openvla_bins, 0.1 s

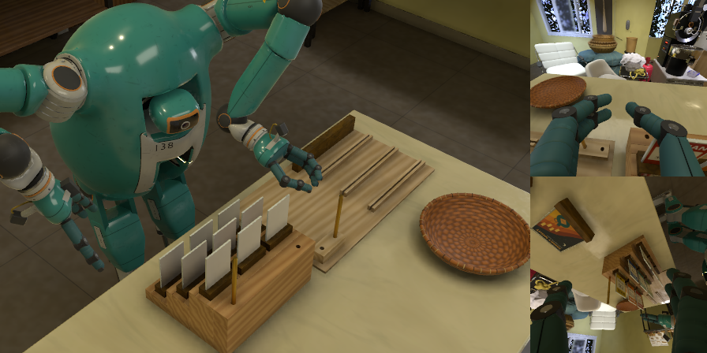R -318 108 1301, 41 60 68, -31 -61 73, 126, tips 0 -75 146, 12 74 147, -12 74 147. L 100 13 1582, 76 63 -18, -58 51 -64, 19, tips 0 18 146, 12 -18 147, -12 -17 146. Base. Camera 2025, 5 -77 -64

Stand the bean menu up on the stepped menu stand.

128 128 128 128 128 128 255 128 128 128 128 128 128 128 128 128 137 129 145 126 124 120 37 128 128 128 128 128 128 128 128 128 128 128 128
